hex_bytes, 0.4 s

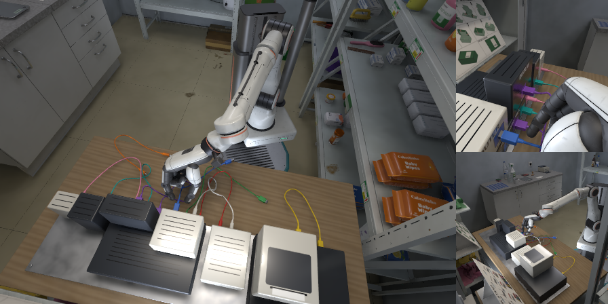R -120 697 297, -9 87 -48, -98 0 18, 15, tips 21 41 176, 21 92 178, 9 62 105, -14 57 94, -30 55 85. Base. Camera 810, 5 82 57, 100 -5 0

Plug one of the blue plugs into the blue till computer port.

8BA7FE8477F07FE816E43800800800800800800800800800800800800800800800800800800
